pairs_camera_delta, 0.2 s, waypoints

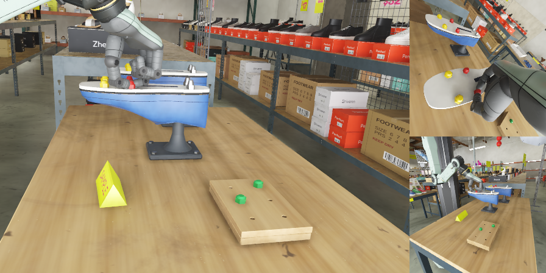R -150 -97 784, -7 96 29, 67 -17 72, 2, tips 22 40 128, 26 70 130, 8 52 86, -13 49 77. Base. Camera 297, 6 -96 -29

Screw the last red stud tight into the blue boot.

position x=-2 y=+1 z=+0 rotation rx=-1.1 ry=+16.0 rz=+4.8 grip=-2 thumb thumb_x=+2 thumb_y=+15 thumb_z=-7 index index_x=+1 index_y=-14 index_z=-7 middle middle_x=+0 middle_y=+0 middle_z=-4 ring ring_x=+0 ring_y=+0 ring_z=-2 | base forward=+0 left=+0 turn_left=+0.0
